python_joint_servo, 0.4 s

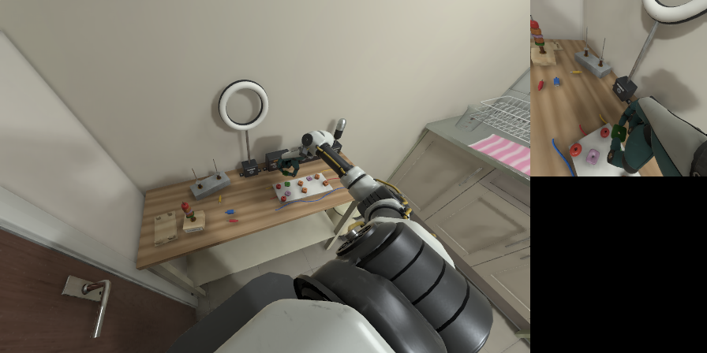R joints 11 53 86 79 -70 -17, 449 -450 107, -13 28 -95, 96 28 -4, 13, tips 17 27 107, 17 65 108, 6 45 63, -10 43 56, -22 42 51. Torso joints 455. Base. Head -36 47. Camera 55 -53 697, 55 -39 -74, -59 -81 0
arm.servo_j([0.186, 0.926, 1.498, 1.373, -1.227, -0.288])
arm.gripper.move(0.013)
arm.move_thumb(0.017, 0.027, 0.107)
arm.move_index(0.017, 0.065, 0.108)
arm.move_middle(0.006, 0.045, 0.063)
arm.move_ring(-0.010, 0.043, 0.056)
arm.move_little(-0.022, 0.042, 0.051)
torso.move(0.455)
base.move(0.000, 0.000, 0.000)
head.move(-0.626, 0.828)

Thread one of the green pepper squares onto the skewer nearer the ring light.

arm.servo_j([0.328, 0.685, 1.642, 1.039, -1.361, 0.008])
arm.gripper.move(0.000)
arm.move_thumb(0.017, 0.032, 0.104)
arm.move_index(0.018, 0.057, 0.105)
arm.move_little(-0.021, 0.042, 0.051)
